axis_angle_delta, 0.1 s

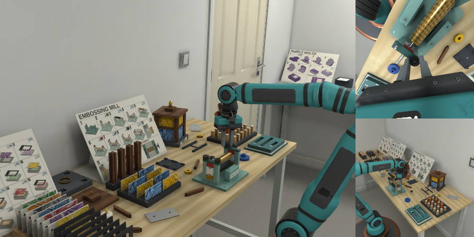R 392 -47 123, 0 0 -100, 76 65 0, 24. Base. Camera -58 1508 756, 38 -87 -31, -91 -41 2

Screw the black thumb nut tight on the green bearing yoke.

position: 0.0 0.0 0.0; rotation: 0.00 0.00 -1.00 34.5; gripper: 0.0
base: 0.0 0.0 0.0
